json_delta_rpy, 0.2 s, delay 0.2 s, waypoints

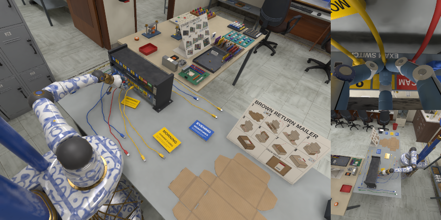R 578 400 87, 73 0 -68, 33 88 35, 1, tips 0 -12 147, 9 3 146, -4 2 144. Base. Camera 36 -385 944, 51 39 -77, 68 -73 8

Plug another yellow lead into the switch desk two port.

{"arm": {"position": {"x": 9.0, "y": -0.1, "z": -2.4}, "rotation": {"roll": -0.1, "pitch": -0.4, "yaw": 0.1}, "grip": 0.00, "thumb": {"thumb_x": 0.0, "thumb_y": 6.4, "thumb_z": -2.5}, "index": {"index_x": -7.6, "index_y": -2.4, "index_z": -3.3}, "middle": {"middle_x": 2.7, "middle_y": -0.5, "middle_z": -1.2}}, "base": {"forward": 0.3, "left": 0.1, "turn_left": 0.0}}
